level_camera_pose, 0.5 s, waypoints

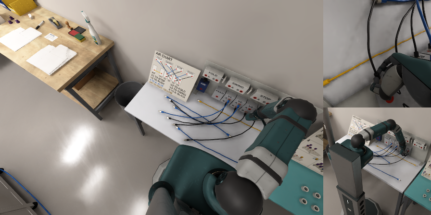R 687 941 365, 78 62 6, -61 72 33, 2, tips 17 35 106, 18 59 107, 7 45 62. Base. Camera 1846, 0 90 44, 100 0 0
R672735341578562506439572533002t500500500i500500500m500500500 B500500500

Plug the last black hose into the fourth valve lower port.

R672735342578562506439572533000t500506497i501494497m500499501
